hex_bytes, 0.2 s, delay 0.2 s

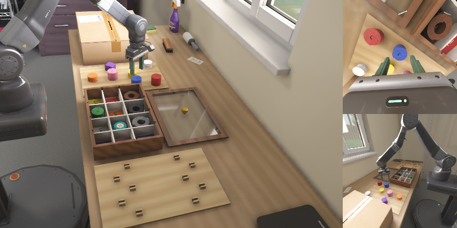R -109 751 1286, 0 100 0, -55 0 -83, 57. Base. Camera 853, 5 62 78, 100 -8 0

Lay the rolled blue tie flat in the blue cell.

8057FF93E80080080060E800800800
